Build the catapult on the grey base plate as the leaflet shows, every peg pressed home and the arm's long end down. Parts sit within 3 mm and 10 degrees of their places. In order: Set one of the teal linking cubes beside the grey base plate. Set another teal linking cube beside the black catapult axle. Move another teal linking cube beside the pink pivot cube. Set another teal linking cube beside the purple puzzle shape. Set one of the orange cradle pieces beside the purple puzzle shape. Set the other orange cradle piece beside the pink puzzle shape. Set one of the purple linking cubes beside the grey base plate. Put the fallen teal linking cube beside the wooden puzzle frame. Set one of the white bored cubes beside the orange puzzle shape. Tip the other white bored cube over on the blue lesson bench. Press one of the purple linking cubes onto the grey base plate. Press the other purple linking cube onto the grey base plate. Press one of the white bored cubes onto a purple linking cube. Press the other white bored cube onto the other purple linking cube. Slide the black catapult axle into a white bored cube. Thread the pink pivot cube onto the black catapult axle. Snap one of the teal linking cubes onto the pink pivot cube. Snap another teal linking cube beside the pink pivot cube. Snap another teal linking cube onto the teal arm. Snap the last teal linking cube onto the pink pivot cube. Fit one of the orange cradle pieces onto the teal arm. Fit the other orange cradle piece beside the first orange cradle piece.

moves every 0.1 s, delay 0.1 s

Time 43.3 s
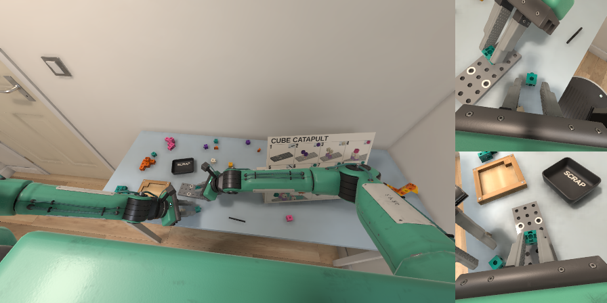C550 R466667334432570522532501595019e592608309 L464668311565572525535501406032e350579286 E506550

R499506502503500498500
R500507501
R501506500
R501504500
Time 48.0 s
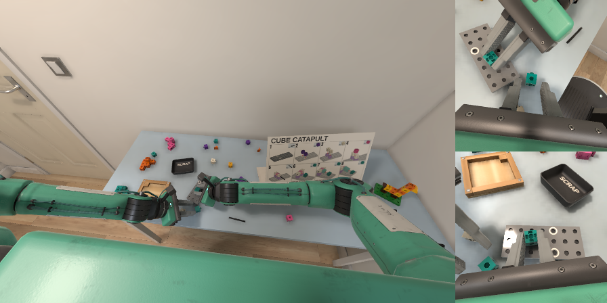C550 R465671335436567537533480592020e591618302 L464668311565572525535501406032e350579286 E506550

R502497500494500501500
R501496501490500503500
R501495501489500504500
R501497500490500504500
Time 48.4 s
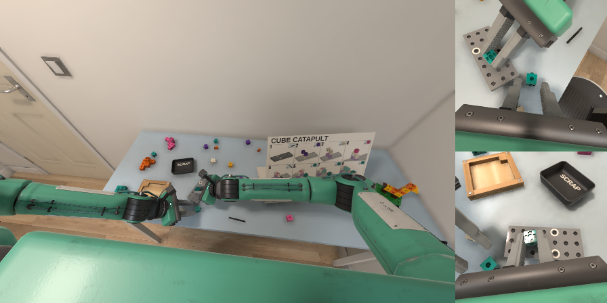C550 R465670335435569532533488594019e591615305 L464668311565572525535501406032e350579286 E506550

R501498499
hold
R501498499500500500500
hold
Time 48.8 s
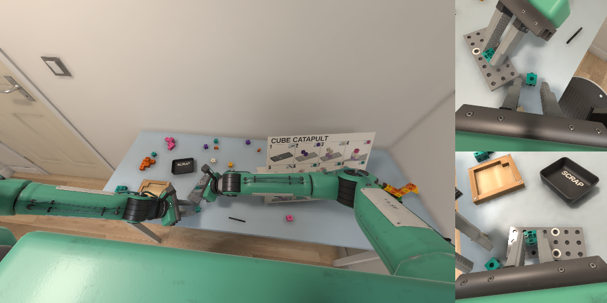C550 R465669335432569526534498594019e592612306 L464668311565572525535501406032e350579286 E506550

hold
R506493498500500499500 L502488506496496503540
R515486497499500497500 L504477513491492507540
R532485495497499492500 L506475522485487513540
